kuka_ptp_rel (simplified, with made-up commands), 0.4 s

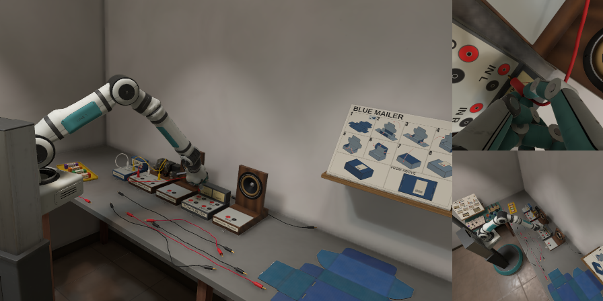R joints 39 50 90 70 28 -71, 675 -355 111, 63 6 -78, 69 -50 52, 22, tips 0 23 109, 7 -5 144, -16 -18 81, -7 6 143, -16 -5 147. Torso joints 704. Base. Camera -771 -934 787, 91 29 -30, 33 -94 9

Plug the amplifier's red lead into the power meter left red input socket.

PTP_REL {A1 0.10, A2 0.02, A3 0.47, A4 2.24, A5 -0.14, A6 -2.01}
GRIP(19.3)
